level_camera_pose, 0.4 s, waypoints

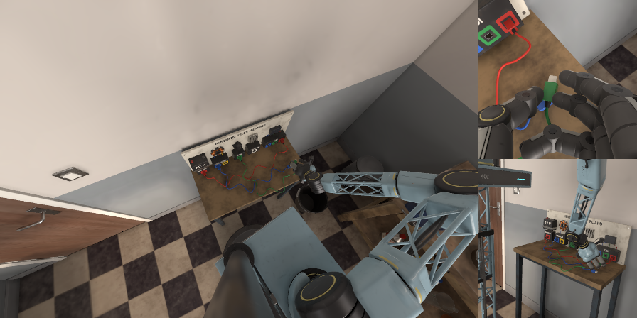R 380 1065 432, -4 75 66, 95 23 -21, 11, tips 0 -31 180, 30 10 178, 0 3 171, -30 -25 119. Base. Head 56 66. Camera 1132, 0 91 41, 100 0 0
R595766358496575566595523479011t500500500i500500500m500500500r500500500 B500500500 E500500

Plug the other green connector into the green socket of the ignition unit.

R582763371470578556595519523000t500517496m500483491
